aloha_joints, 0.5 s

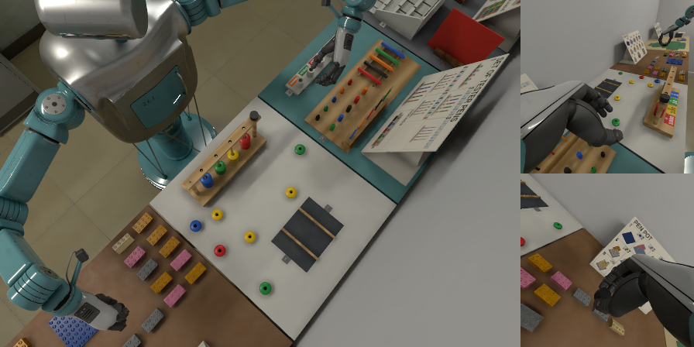R joints 83 73 -47 86 77 -77 7, 563 -498 1017, 0 0 -100, 100 1 0, 19, tips 16 28 125, 22 61 126, 4 63 125. L joints 112 67 -83 74 132 -83 -12, 520 342 1074, -32 -46 -83, -82 57 0, 38, tips 15 -20 125, 21 -73 126, 3 -74 126. Torso joints 219. Base. Camera 772 -205 1882, -20 23 -95, 75 67 1
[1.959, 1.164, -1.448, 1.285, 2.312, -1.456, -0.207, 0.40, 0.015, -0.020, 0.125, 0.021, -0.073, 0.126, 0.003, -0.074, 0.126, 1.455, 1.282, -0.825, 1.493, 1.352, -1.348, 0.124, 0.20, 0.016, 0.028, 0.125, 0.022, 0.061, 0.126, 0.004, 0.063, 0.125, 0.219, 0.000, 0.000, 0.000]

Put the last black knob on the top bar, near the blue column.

[1.959, 1.163, -1.448, 1.284, 2.312, -1.456, -0.207, 0.40, 0.015, -0.020, 0.125, 0.021, -0.073, 0.126, 0.003, -0.074, 0.126, 1.426, 1.285, -0.785, 1.575, 1.552, -1.373, -0.126, 0.05, 0.018, 0.045, 0.120, 0.020, 0.050, 0.122, 0.005, 0.058, 0.123, 0.219, 0.000, 0.000, 0.000]
